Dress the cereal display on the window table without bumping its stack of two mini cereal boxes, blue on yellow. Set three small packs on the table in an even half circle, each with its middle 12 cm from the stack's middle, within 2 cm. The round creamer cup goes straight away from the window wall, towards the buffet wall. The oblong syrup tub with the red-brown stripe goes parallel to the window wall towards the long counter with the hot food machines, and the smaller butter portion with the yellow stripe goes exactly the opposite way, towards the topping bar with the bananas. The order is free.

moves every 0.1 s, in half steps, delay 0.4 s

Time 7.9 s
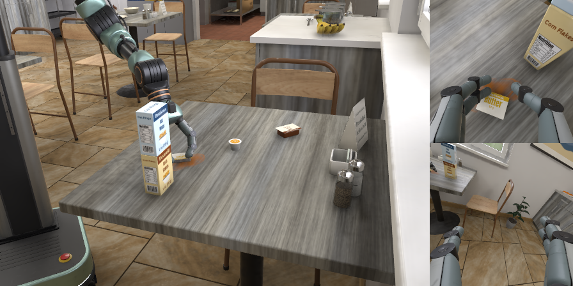C526 R296587436578534447460462417126t500425646i512574647m488574647e209534526 L473621481531584455410510457034t500526645i512475646m488475646e411549570

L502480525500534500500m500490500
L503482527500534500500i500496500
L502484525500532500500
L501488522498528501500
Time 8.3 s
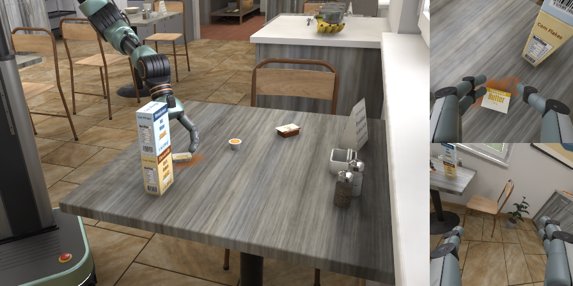C526 R296587436578534447460462417126t500425646i512574647m488574647e209534526 L473617485523584451405510472066t500542645i512459646m488460646e414546575

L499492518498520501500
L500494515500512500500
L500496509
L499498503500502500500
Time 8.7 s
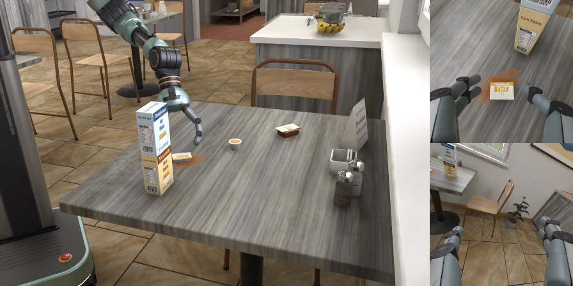C526 R296587436578534447460462417126t500425646i512574647m488574647e209534526 L473614489512584447401510494070t500544645i512457646m488457646e420541581

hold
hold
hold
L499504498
